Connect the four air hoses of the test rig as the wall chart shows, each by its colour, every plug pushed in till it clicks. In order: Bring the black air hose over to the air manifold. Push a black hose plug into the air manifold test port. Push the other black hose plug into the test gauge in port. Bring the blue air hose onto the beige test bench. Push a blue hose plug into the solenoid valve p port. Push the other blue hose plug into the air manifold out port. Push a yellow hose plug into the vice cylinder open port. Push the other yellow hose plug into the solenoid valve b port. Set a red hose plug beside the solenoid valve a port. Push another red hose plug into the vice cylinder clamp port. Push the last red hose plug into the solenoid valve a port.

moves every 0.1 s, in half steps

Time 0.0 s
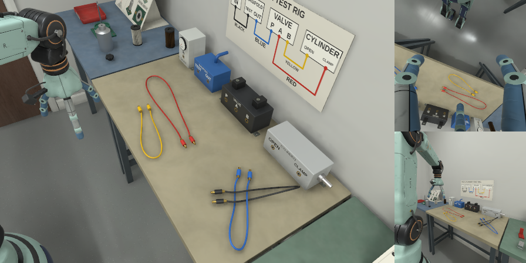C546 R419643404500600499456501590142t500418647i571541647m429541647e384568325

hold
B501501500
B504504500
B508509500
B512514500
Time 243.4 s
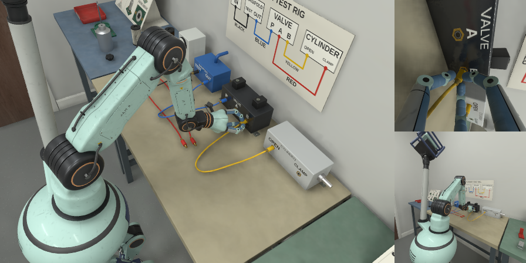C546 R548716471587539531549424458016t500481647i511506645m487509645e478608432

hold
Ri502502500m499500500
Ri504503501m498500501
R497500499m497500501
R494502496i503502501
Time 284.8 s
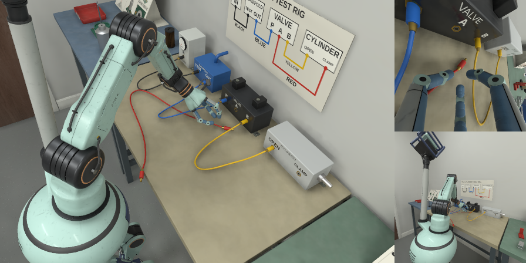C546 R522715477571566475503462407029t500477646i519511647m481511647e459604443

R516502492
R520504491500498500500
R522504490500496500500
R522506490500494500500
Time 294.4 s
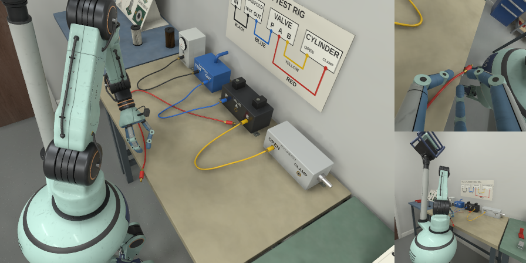C546 R453711431532570436411500455029t500477647i520511647m480511647e437588435

R472524480505524502500
R478518486505518502500
R489512491503510501500
hold
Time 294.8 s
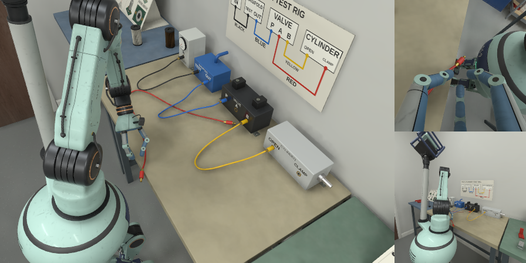C546 R448716427522573435405500468029t500477647i520511647m480511647e438589437

hold
R498500501
hold
R500500500
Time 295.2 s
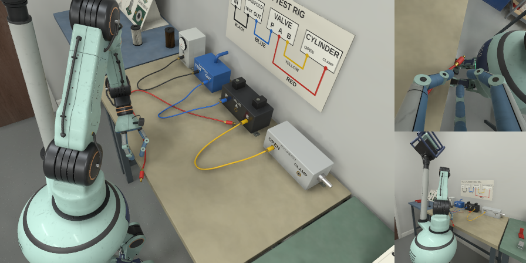C546 R448716427522573435405500468029t500477647i520511647m480511647e438589437

hold
hold
R504506482
R510514463499502498500
R515520452498502494500
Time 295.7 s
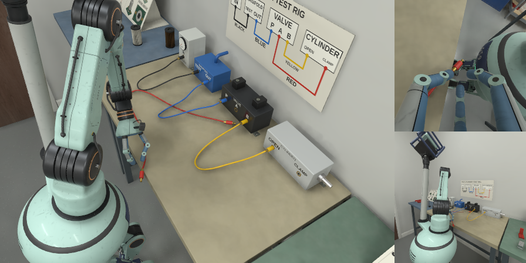C546 R449718422522572434405500469029t500477647i520511647m480511647e439589437

R513524453497502491500
R512526462499502492500
R510526475501500496500
R509522489499500498500
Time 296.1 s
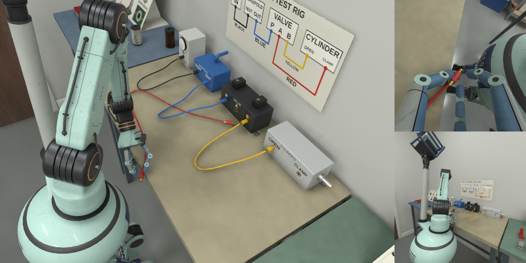C546 R452723415525570433405504469029t500477647i520511647m480511647e441593440

R508518497
R506514500
R505512502
Rt500501500i497499499m503499499
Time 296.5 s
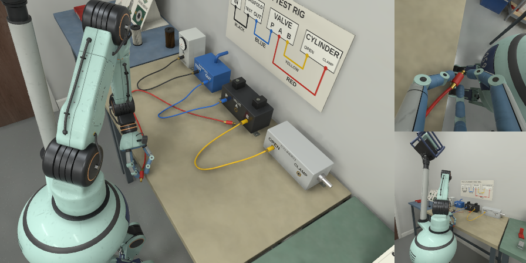C546 R453725415526569433405506470028t500479645i520511647m480511647e443595443

Rt500503499i493496497m507496497
R501512502t500506498i489494495m511494495
Rt500506498
Rm506496497
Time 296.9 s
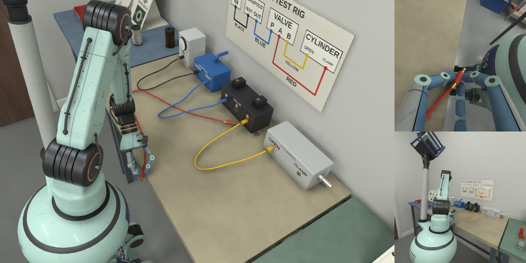C546 R454725414526569433405506469013t500481644i510506642m489507643e443596443

R499510503t500506498
Rt500506499
hold
hold
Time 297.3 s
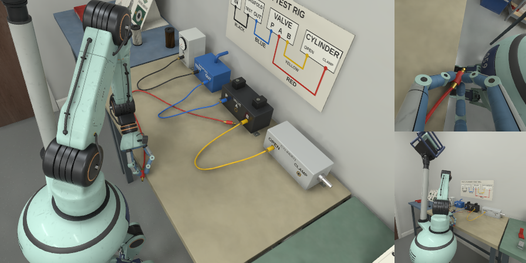C546 R454725415526569433405506469013t500481645i510506642m489508643e443596443

Rm504497498
Rt500506498i498499499
hold
hold
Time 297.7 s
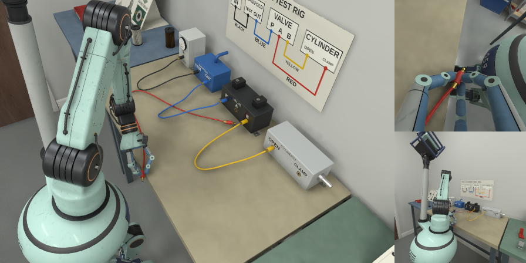C546 R454725415526569433405506469012t500481645i509506642m490508643e443596443

hold
R496506501
R496502501t500507498i497498499m504496498
R499498503496500501500
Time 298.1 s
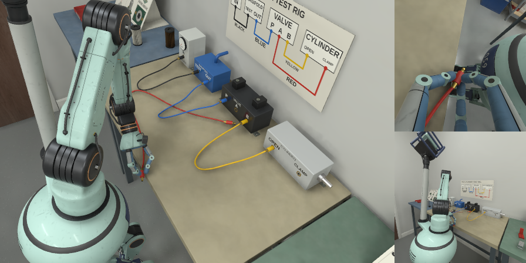C546 R453725415526569433405506469011t500482645i509506642m490508643e443595442

R501496504489500498500m505495497
R501492504481500494500i498498500m504495498
R501490504477500493500t500504499i500499501m502496499
R503490503474500492500
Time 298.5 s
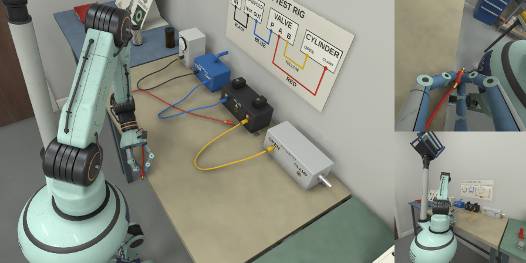C546 R454723415529558423405505469011t500483645i509505643m489509644e442600447

R506488504475500490500m503496498
R506486504478500491500t500506498i498499499m504495497
R508484504483500493500
R505488502488500496500
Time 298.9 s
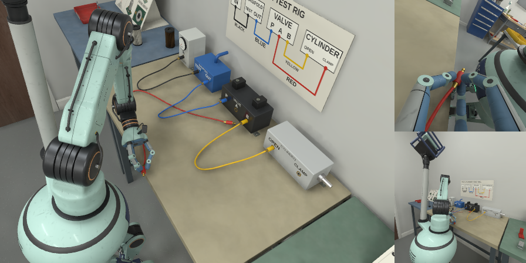C546 R456719416532544416406506468011t500483646i509505643m489509644e441606452

R502494499
hold
hold
hold
R524498490498494505500i497499499m505494498
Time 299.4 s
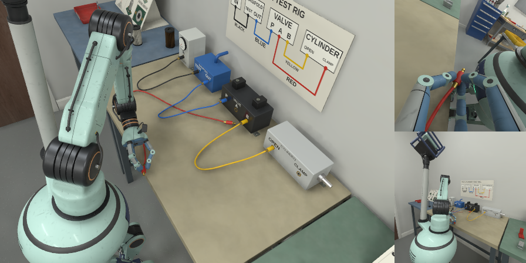C546 R456718416532542415406506468011t500483646i509505643m489509644e441606453

R549496477496486512500m505494497
R569496466495482517500
R580496462493476517500t500507497i496498498m507493496
R591494456491474518500t500508497i495497497m508492495
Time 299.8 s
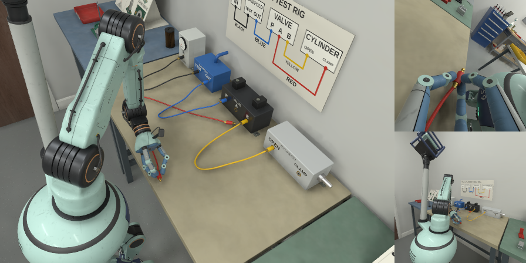C546 R472717408539543418412492454010t500483646i508505643m490509645e450604448

R596494452492472520500t500509496i494497496m510491494
R595494450491472518500
R595494450488470515500m509492494
R594494448489470512500
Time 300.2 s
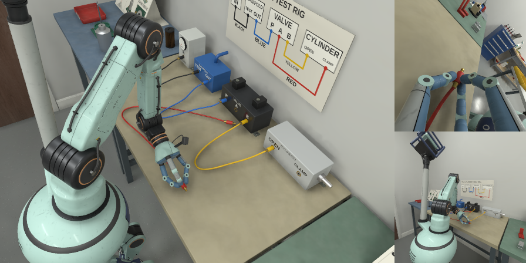C546 R493716398549543424425477438009t500483646i507505642m490508644e463603439

R595494446489470512500
R593494444491470510500
R590494443492470507500i496498498m508491494
R590494441493470505500
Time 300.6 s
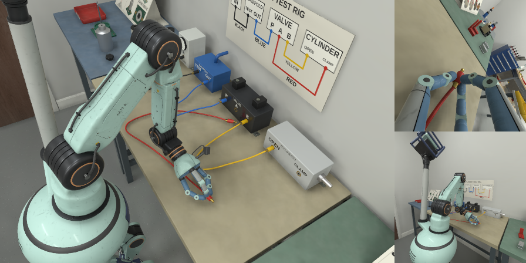C546 R514715386560543433441467426009t500483646i506505642m490508644e475601427

R588494438494468502500
R586494432499466498500
R585496434502466495500
R591496439504464494500
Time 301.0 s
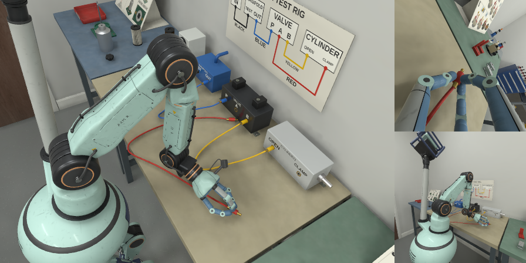C546 R533715372575542449460467414009t500483646i506505642m490508644e487601409

R594496448507464495500
R599494461508462497500
R600496476506460498500
R600496491506460500500i497498499m508490494
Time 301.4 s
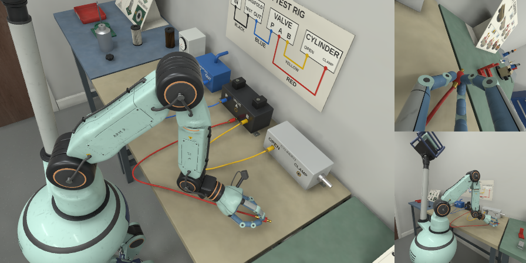C546 R555714366586543474485472405009t500483646i506505642m490508644e492601389

R599496504507460502500
R597496517505460502500
R595498529505462502500
R587498538505460502500
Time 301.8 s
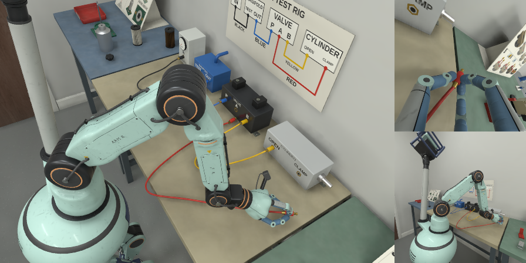C546 R576714371589545500512476404009t500483646i506505642m490508644e494602379

R572498543504460505500
R554500551503462508500
R539500556501462508500
R522502562497462510500t499510496i499498499
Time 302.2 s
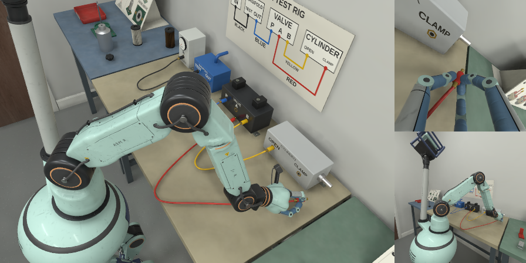C546 R586714382584549522537478410009t500483646i506505642m490508644e496605377

R510504566497462510500
R498502568496464508500
R488502563494468508500
R483502555494474506500t499510494m509490493
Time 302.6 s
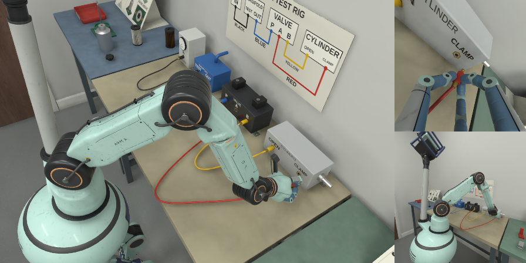C546 R586715396573555541560478423009t500483646i506505642m490508644e496605379

R483502542496482506500
R491502522499490504500t499509496i501500501m507492495
R497502510t499507497i504501502m505493496
R501500502500498500500t499507497
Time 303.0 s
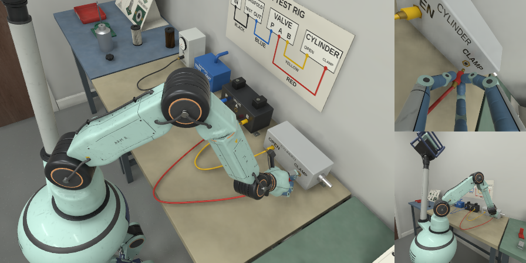C546 R583716402567558546567478429010t500483646i509505644m490508644e496605380

Rt499508497i502501501
R500500500t499507497
Rt500506498i499499499m503495498
Rt500504498i500500499m502495499
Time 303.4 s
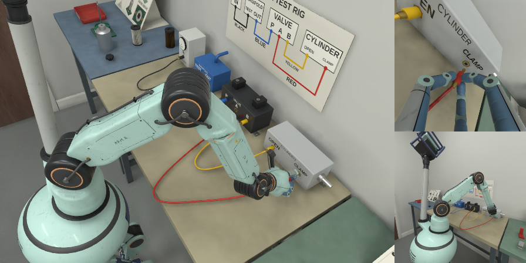C546 R583716402567558546567478429011t500483646i509506644m490508644e496605380

hold
Ri501500500
hold
hold
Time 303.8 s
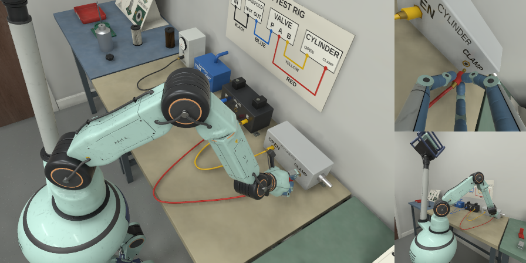C546 R583716402567558546567478429012t500483646i510505643m489508645e496605380

hold
hold
hold
Rm504496497
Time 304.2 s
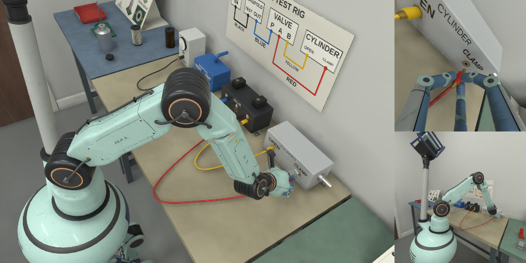C546 R583716402567558546567478429012t500483646i510505643m489508645e496605380

hold
hold
hold
hold
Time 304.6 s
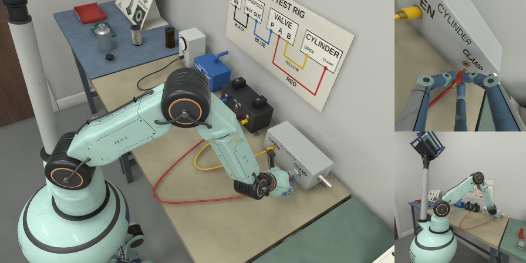C546 R583716402567558546567478429012t500483646i510505643m489508645e496605380

hold
Ri501501501
Ri500500501
hold
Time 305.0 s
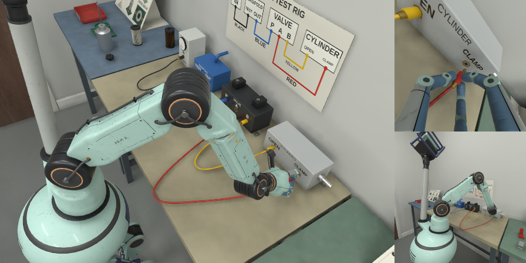C546 R583716402567558546567478429012t500483646i510506644m489508645e496605380

hold
hold
Ri501501500
Ri500500499m504495497
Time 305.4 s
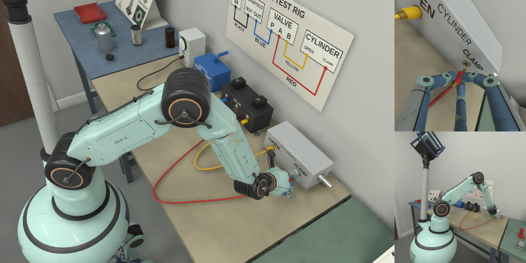C546 R583716402567558546567478429012t500483646i510506644m489508645e496605380

Rm504496498
hold
Ri499500500
hold
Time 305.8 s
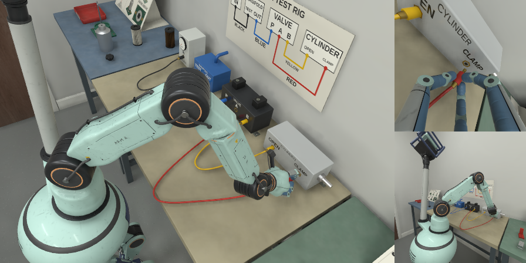C546 R583716402567558546567478429012t500483646i510506644m489508645e496605380

Ri499499500m504495497
Rm504496497
Ri501500501
Rt499505498i499500500m505495497
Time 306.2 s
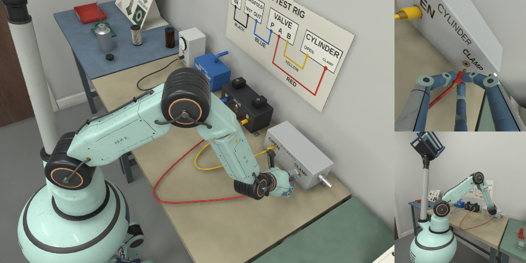C546 R583716402567558546567478429012t500483646i510506644m490508644e496605380

Rt499506497i498499499m506494496
Rt499505498i499500499m504495497
Ri500501500m504495498
Ri499500500m505494497
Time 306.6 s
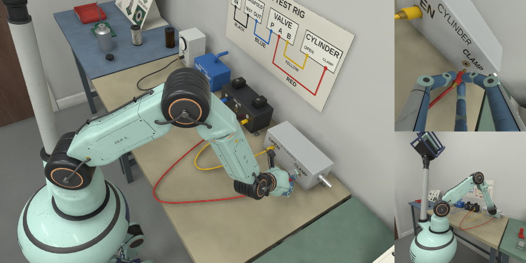C546 R583716402567558546567478429012t500483646i510506644m490508644e496605380

Rt499507497i497499499m506493496
Rt499506498i499499500m505494497
Rt500505498i501500500m504495497
Rt499506498i499500500m505494497
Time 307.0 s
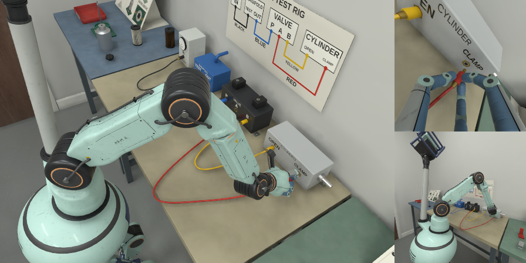C546 R583716402567558546567478429012t500483646i510506644m490508644e496605380

Rt499507497i498499499m506493496
Rt500506498i499500500m505494497
Rt500504498i501501501m504495498
Rt500506497i499500500m505494497
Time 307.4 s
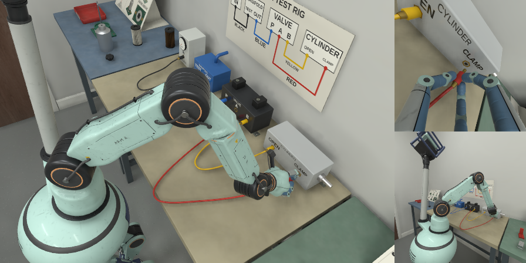C546 R583716402567558546567478429012t500483646i510506644m490508645e496605380

Rt499507497i498499499m506493496
Rt500506497i499499499m505494496
Rt500504498i501500500m504495497
Rt500506497i500500499m505494496
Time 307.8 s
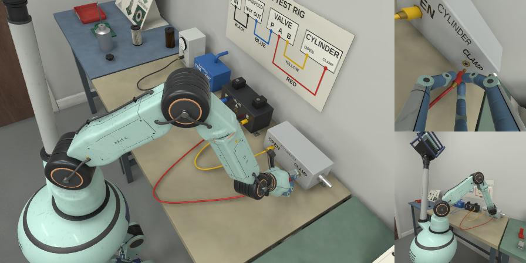C546 R583716402567558546567478429012t500483646i510506644m490508644e496605380

Ri499499499
hold
Ri499500500
R501500502t500507497i498499500m506494496
